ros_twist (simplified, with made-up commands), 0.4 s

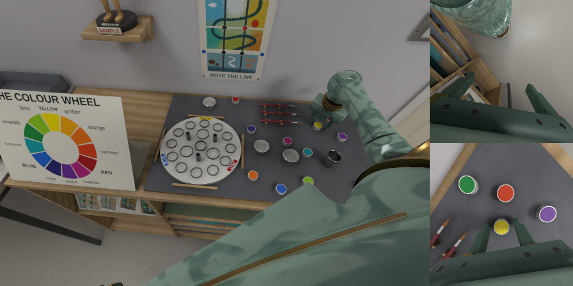R 332 -627 853, 6 -15 -99, -95 -32 -1, 50. L 223 275 705, 10 -2 -99, -16 99 -4, 110. Base. Head -30 55. Camera 108 -36 1427, 50 -29 -82, -50 -87 0

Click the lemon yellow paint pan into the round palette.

right_twist: {linear: {x: 0.001, y: 0.000, z: -0.001}, angular: {x: 0.00, y: -0.01, z: 0.00}}
right_gripper: {position: 0.020}
left_twist: {linear: {x: 0.000, y: 0.000, z: 0.000}, angular: {x: 0.00, y: 0.00, z: 0.00}}
left_gripper: {position: 0.110}
cmd_vel: {linear: {x: 0.000, y: 0.000}, angular: {z: 0.000}}
head: {pan: 0.00, tilt: 0.00}
